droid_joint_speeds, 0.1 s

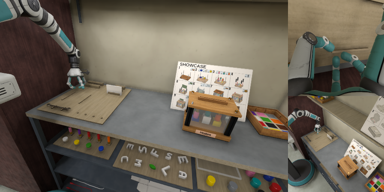R joints -10 65 70 -5 62 -119, 631 80 44, -28 -13 -95, -66 75 9, 22, tips 0 -19 133, 113 -36 129, 11 16 132, -11 15 132, -117 -37 125. Torso joints 824. Base. Camera -139 -608 486, 87 19 -46, 24 -97 6

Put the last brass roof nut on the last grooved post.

[0.02, -0.19, 0.39, -0.02, -0.21, 0.01, 0.86, 0.000, 0.000, 0.000, 0.000, 0.000, 0.000, 0.000, 0.000, 0.000, 0.000, 0.000, 0.000, 0.013, 0.000, 0.013, 0.000, 0.000, 0.000, 0.00]
